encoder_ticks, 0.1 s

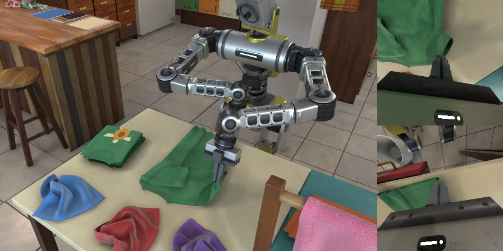R joints 73 7 -93 115 -107 92 -73, 266 39 877, 0 0 -100, -1 100 0, 4. L joints 87 27 -96 83 -105 74 -121, 554 117 905, 26 0 -97, -1 100 0, 3. Torso joints 413. Base. Camera 1278 468 1659, -70 -45 -56, -55 84 1
2884,2131,988,3353,832,3098,1219,4,3033,2359,952,2988,857,2886,668,3,413,0,0,2048

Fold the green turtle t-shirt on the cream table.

2890,2145,993,3369,840,3102,1220,6,3051,2328,963,2976,870,2910,681,5,413,0,0,2048
